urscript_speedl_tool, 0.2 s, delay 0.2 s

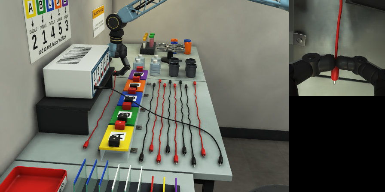R -141 510 1458, -5 100 4, -100 -5 -8, 0, tips 0 -13 156, 30 126 156, 0 8 158, -30 126 156. Base. Camera 550, 1 39 92, 100 -2 0

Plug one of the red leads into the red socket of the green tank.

speedl(in_tool([0.050, -0.099, -0.178, -0.14, 0.03, 0.55]), a=5)
rq_move(255)
set_thumb([0.000, 0.000, 0.000])
set_index([0.000, 0.000, 0.000])
set_middle([0.000, 0.000, 0.000])
set_ring([0.000, 0.000, 0.000])
set_base([0.000, 0.000, 0.00])
